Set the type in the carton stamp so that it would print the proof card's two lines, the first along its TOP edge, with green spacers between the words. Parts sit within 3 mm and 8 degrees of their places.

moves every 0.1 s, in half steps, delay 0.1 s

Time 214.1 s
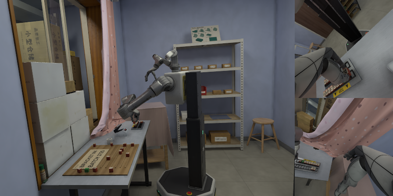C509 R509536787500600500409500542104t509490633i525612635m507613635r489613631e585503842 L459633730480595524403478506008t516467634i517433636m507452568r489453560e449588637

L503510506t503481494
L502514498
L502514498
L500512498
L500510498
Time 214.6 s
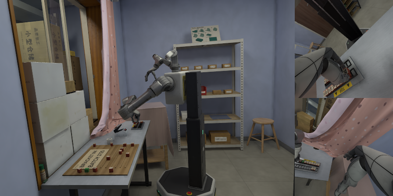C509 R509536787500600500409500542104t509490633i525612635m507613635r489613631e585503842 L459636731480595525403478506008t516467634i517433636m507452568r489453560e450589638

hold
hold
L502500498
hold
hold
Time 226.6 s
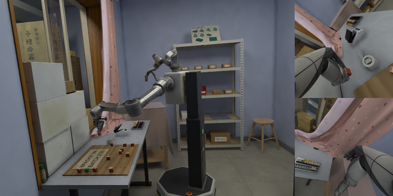C509 R508536786500600500409500542104t509490633i525612635m507613635r489613631e585503842 L393627644477597506486502401008t516467633i517433635m507452568r489455561e473569574

L574450616505540491500t501482494
L572466617505540491500t501482494
L572478619505538491500t501482494
L574490618503538492500t501482494
L574496616503538492500t501482494
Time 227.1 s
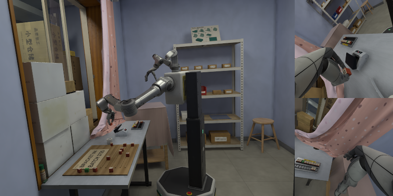C509 R508536787500600500409500542104t509490633i525612635m507613635r489613631e585503842 L412618676487598515453507412008t516467633i517433635m507452568r489453560e464570583

L572498617503538492500t502482494
L570496615501538492500t502482494
L570496615501538492500t502482494
L571498615501538494500t502482494e460518611
L572498617499538494500t502482494
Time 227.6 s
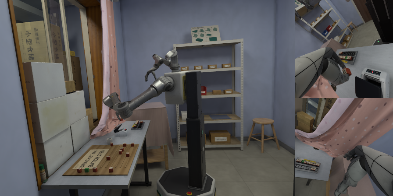C509 R508536787500600500409500542104t509490633i525612635m507613635r489613631e585503842 L431618708500598518425512435008t516466633i517433635m507452568r489453560e453579607

L572498617499536492500t502482494
L572498617499536492500t502482494
L571502615499538494500t502482494
L571508615499538494500t502482494
L571514615499536494500t502482494
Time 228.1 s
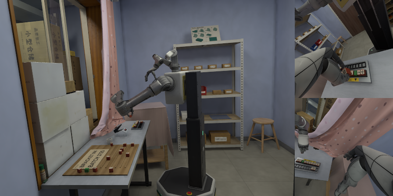C509 R508536787500600500409500542104t509490633i525612635m507613635r489613631e585503842 L450619740512598514408516465008t516466633i517433635m507452568r489453560e445582641

L571520615497536494500t502482494
L569526611497536494500t502482494
L566532607497534496500t502482494
L558534593498530498500t502482494
L545534572498522498500t502482494
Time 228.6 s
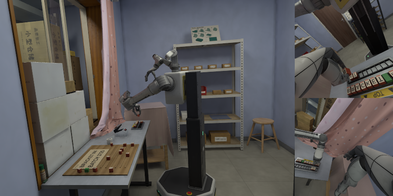C509 R509536787500600500409500542104t509490633i525612635m507613635r489613631e585503842 L468626770522598504402522496008t516466633i517433635m507452568r489453560e453579684

L529534546500514500500t502482494
L515532520500508502500t502482494
L505526505t502482494e518492528
L502520500t502482494e508490515
L500514498t502482494e505492509
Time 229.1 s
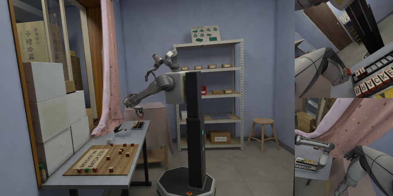C509 R509536787500600500409500542104t509490633i525612635m507613635r489613631e584503842 L474635780523597500403522506008t516466633i517433635m507452568r489453560e465575704

L501508496t502482494e501492510
L501504496t502482494e501492508
L499500496t502482494
L501500496t502482494
Lt502482494
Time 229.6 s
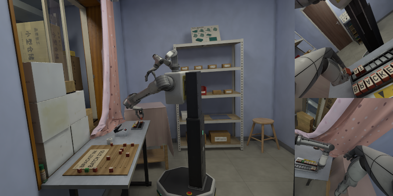C509 R509536787500600500409500542104t509490633i525612635m507613635r489613631e585503842 L474638780522598501403522506008t516466633i517433635m507452568r489453560e465574705

Lt502482494
Lt502482494
Lt502482494
Lt502482494
Lt502482494
L501496494t502482494
L501498492t502482494
L501498494t502482494
Lt502482494
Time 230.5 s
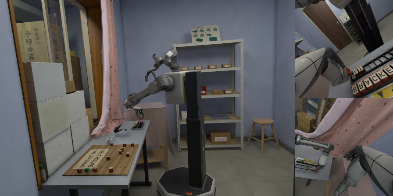C509 R509536787500600500409500542104t509490633i525612635m507613635r489613631e585503842 L474638779522598501403522506008t516466633i517433635m507452568r489453560e464575704

Lt502482494
Lt502482494
Lt502482494
Lt502482494
Lt502482494
Lt502482494
Lt502482494
L499504496500502498500t502482494
L499516496498502498500t502482494
L501520496498502498500t502482494e520484527
L503516495t502482494e513486520
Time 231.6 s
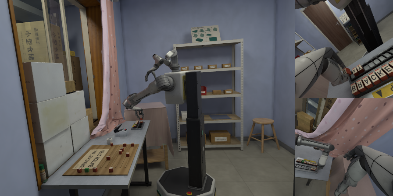C509 R509536787500600500409500542104t509490633i525612635m507613635r489613631e585503842 L473639779523597500403523507008t516466633i517433635m507452568r489453560e466574706

L501510494t502482494e508492513
L501506494t502482494e508492511
L500502498t502482494e513488516
L498500502t502482494e520484525
L500500500500500502500t502482494e513488518
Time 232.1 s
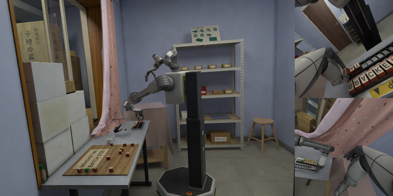C509 R508536787500600500409500542104t509490633i525612635m507613635r489613631e584503842 L473643779524597499403524507008t516466633i517433635m507452568r489453560e467572709

L501500496503500504500t502482494e496494503
L501502492511500508500t502482495e465498467
L506506487521500517500t502483495e437504430
L510510482528500522500t502483495e435510413
L512510482532500524500t502484495i503519494e445512413
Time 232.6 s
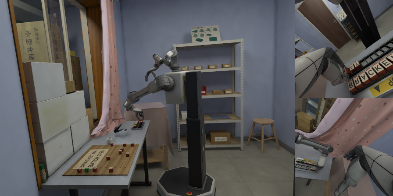C509 R509536787500600500409500542104t509490633i525612635m507613635r489613631e584503842 L474644779516598506402516509007t516465633i517432635m507452568r489453560e460570702

L510506486527500518500t502484495e462506435
L507502491516500510500t502483495
Lt502483494
Lt502483494
Lt502483494
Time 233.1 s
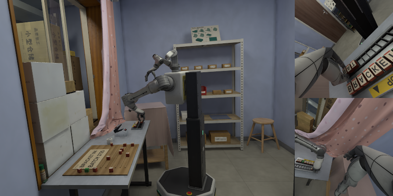C509 R509536787500600500409500542104t509490633i525612635m507613635r489613631e585503842 L475646777503597524401500510008t516466634i517433635m507452568r489453560e452572689

Lt501491497i501509497
Lt500500501i500501500
Lt500501500i500499500
hold
Lt500500499i500499500
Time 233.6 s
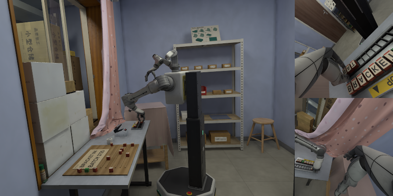C509 R509536787500600500409500542104t509490633i525612635m507613635r489613631e585503842 L475646777503597524401501510011t515468634i517431635m507452568r489453560e452572688

Lt500501500i500499500
Lt499503500i500497500
hold
Lm500501503r500501503
Lt500501500m500501506r500501505
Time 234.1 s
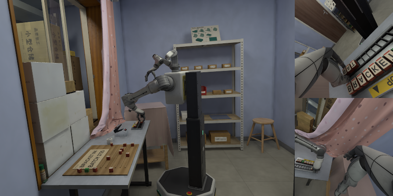C509 R509536787500600500409500542104t509490633i525612635m507613635r489613631e585503842 L475646777503597524401501510015t515471634i517428635m507452568r489453560e452572688

L502492498t500501500i499499500m500500506r500501506
L502486498m500500507r500501506
L499476496m499500506r500502505
L499462492500498500500m499501504r500502504
L495452481500494500500m500500502
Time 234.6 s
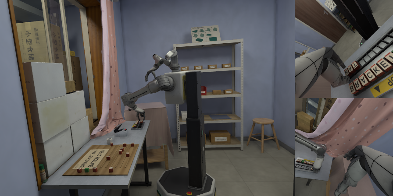C509 R509536787500600500409500542104t509490633i525612635m507613635r489613631e585503842 L475642777503597524401501510016t515472634i516427635m507453578r489456570e451571688

L488446461500488500500m500500502
L478448434500482498500e456472420
L470454407500474498500e451470390
L463466386500466500500
L459478375500462500500
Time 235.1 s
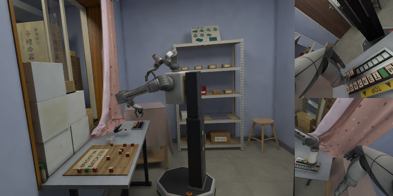C509 R508536787500600500409500542104t509490633i525612635m507613635r489613631e585503842 L469629761498597524400500492016t515472634i516426635m507453580r489457571e441563669

L457490371502462498500
L457496371500462498500e498480349
L457500371500462498500
L457500373500462500500
L457502371500460500500
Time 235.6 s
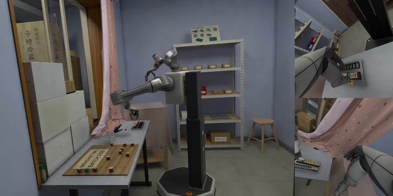C509 R508536787500600500409500542104t509490633i525612635m507613635r489613631e585503842 L457627726490597523410501457016t515472634i516426635m507453580r489457571e438558627

L457500373500460500500e543460368
L457500373500462500500
L457500373498462500500
L455500373498462500500
L457500375500462500500
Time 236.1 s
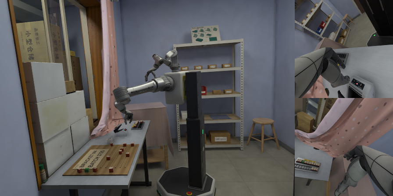C509 R508536787500600500409500542104t509490633i525612635m507613635r489613631e585503842 L445627691482597517431501427016t515472634i516426635m507453580r489457571e452547590

L457500375500460500500
L457498375500460500500
L455498375498462500500
L455500375498462500500
L455500373498460500500
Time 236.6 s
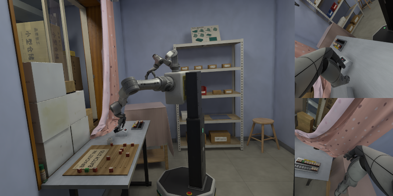C509 R508536787500600500409500542104t509490633i525612635m507613635r489613631e585503842 L433627657477597510462501407016t515472634i516426635m507453580r489457571e471532570

L455498373498460502500
L457498375500462502500
L457498375500462500500
L457500375498460500500
L455500375498460500500
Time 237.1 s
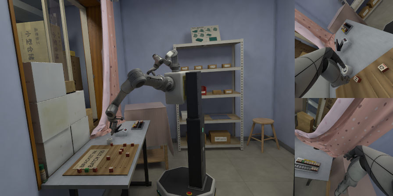C509 R508536787500600500409500542104t509490633i525612635m507613635r489613631e585503842 L421628622475597502498501400016t515472634i516426635m507453580r489457571e483519563

L455498375498462500500
L457498373498462500500
L457498375500460500500
L457498375500460500500
L457500375498460500500
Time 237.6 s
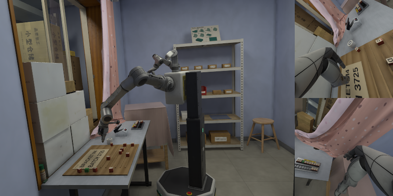C509 R508536786500600500409500542104t509490633i525612635m507613635r489613631e585503842 L407628584477597491538501408016t515472634i516426635m507453580r489457571e486517562

L455504375498460500500
L456510377498462500500
L456516377498462500500e491558495
L458522377496462501500e495574493
L458528377496460503500e493590495
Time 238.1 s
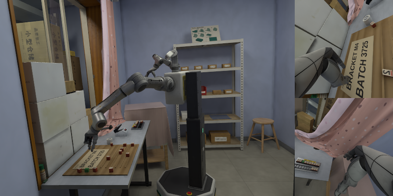C509 R508536786500600500409500542104t509490633i525612635m507613635r489613631e585503842 L396631553482597484566500425016t515472634i516426635m507453580r489457571e485526561

L459530389498464502500e489600506
L466530408498470502500e480598517
L476528435496478503500e475580522
L486522460496486501500
L493516483496492501500
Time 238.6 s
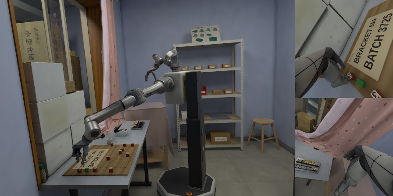C509 R508536786500600500409500542104t509490633i525612635m507613635r489613631e585503842 L388639527486597480584500445016t515472634i516426635m507453580r489457571e481550563

L497510496
hold
L502500502
L502500502
hold
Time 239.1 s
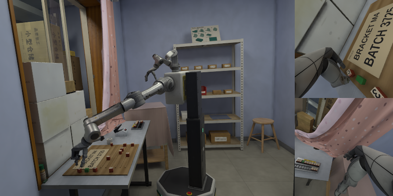C509 R508536786500600500409500542104t509490633i525612635m507613635r489613631e585503842 L387641526486597478585500447016t515472634i516426635m507453580r489457571e478555565

hold
L502496502
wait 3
L503496506
hold
L505496503
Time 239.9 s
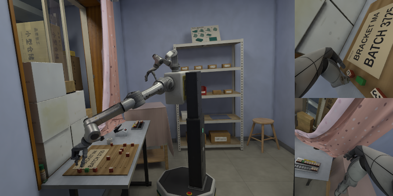C509 R508536786500600500409500542104t509490633i525612635m507613635r489613631e585503842 L387641526486597478585500447016t515472634i516426635m507453580r489457571e478554565

hold
L502496502
Lt500501501
L502502500t500500501i500501500
L501510496t500494499i500507499m500500499r500500499
L501520496t500498500i500501500m500499500r500500501
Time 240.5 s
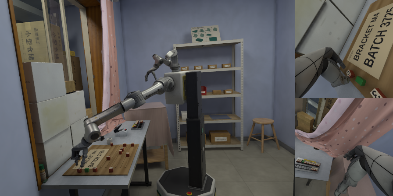C509 R508536786500600500409500542104t509490633i525612635m507613635r489613631e585503842 L387642526486597478585500447017t515473634i516426635m507453580r489457571e478555565

L502524498r500500501
L502520502m500500501
L502514502500498500500
L502506502
hold
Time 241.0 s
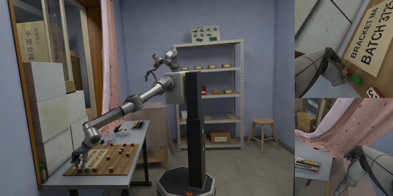C509 R508536786500600500409500542104t509490633i525612635m507613635r489613631e585503842 L387648526487597478585500448014t515471634i517428635m507453581r489457572e474562570

L504498501
hold
Lt500498500
Lt501495500i500504500
Lt501494500i500505500
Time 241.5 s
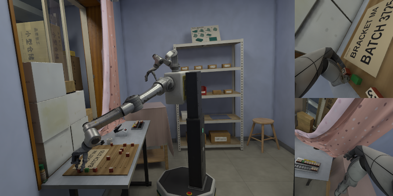C509 R508536786500600500409500542104t509490633i525612635m507613635r489613631e585503842 L387648526487597478585500448013t515470635i517428635m507453581r489457572e474562570

Lt501495500i500505500
Lt500498499i500502499
Lt501491497i501509497m500500498r500500498
Lt501483494i502516494m500500496r500500497
Lt502480493i503519493r500500497
Lt501481494i503519494m500500497r500500497
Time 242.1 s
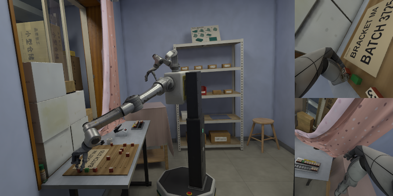C509 R508536786500600500409500542104t509490633i525612635m507613635r489613631e585503842 L387648525487597478585500448007t516465634i516432635m507453578r489457569e474562570

Lt501481494m500500497r500500497
Lt501481494m500500497r500500497e508512497
Lt501481494m500500497r500500497e515518494
Lt501481494m500500497r500499497e516522496
Lt501481494m500500497r500499497e512522498
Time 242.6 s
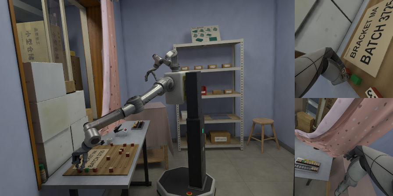C509 R508536786500600500409500542104t509490633i525612635m507613635r489613631e585503842 L387648526487597478585500448007t516465634i516432635m507453573r489456565e476564569

L502496502t501481494m500500497r500499497e510526501
Lt501481494m500500497e508528503
Lt501481494m500499497r500499498e507528505
L504490499t501481494
L504484501t501481494m500499499r499498499
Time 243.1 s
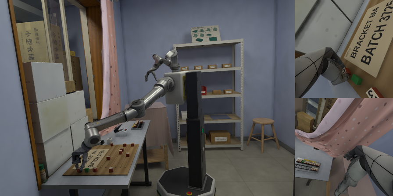C509 R508536786500600500409500542104t509490633i525612635m507613635r489613631e585503842 L387648526487597478585500448007t516465634i516432635m507452568r489455561e480570569

L502468502t501481494
L503456504t501481494
L508444513t501481494
L512438529t501481494
L522438551502498500500t501481494
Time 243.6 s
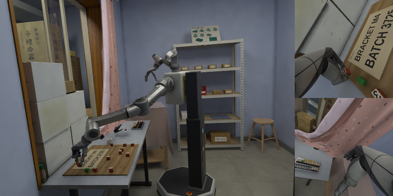C509 R508536786500600500409500542104t509490633i525612635m507613635r489613631e585503842 L387638527487597478585499448008t516465634i516432635m507452568r488453560e487566563

L532442578502494498500t501481494
L541454603501494496500t501481494
L546466619503494495500t501481494e539416474
L547482627503494495500t501481494e538450484
Re496500501 L547494627503494495500t500481494e534492487
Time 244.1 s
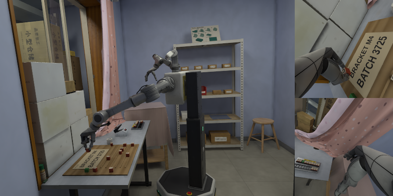C509 R508536787500600500409500542104t509490633i525612635m507613635r489613631e585503842 L397626552491597478588497452008t516465634i516432635m507451568r488453560e502544552

L547498625504494497500t500481494e531522491
L549500624503492495500t500481494e527542494
L547494625503492495500t500481494
L547498625503492495500t500481494
L547496625503494495500t500481494
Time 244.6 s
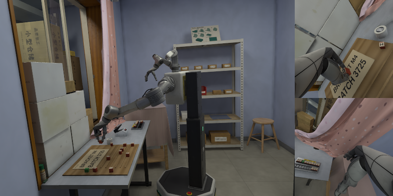C509 R508536786500600500409500542104t509490633i525612635m507613635r489613631e585503843 L409625586496598479591494458008t516465634i516432635m507451568r488453560e510549550

L546498623503494495500t500481494
L546498623503494495500t500481494
L547498625503492495500t500481494
L547498625503492493500t500481494
L547498625503494493500t500481494
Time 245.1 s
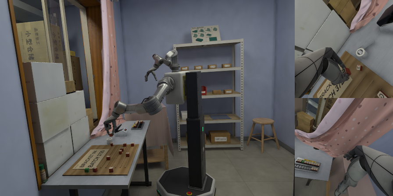C509 R508536787500600500409500542104t509490633i525612635m507613635r489613631e585503842 L421625620502598481593492465008t516465634i516432635m507451568r488453560e505564554

L546498623503494495500t500481494
L546498623503494495500t500481494
L549498624503494493500t500481493
L547498625503494493500t500481493e429572593
L546498623503494495500t500481494e428564604
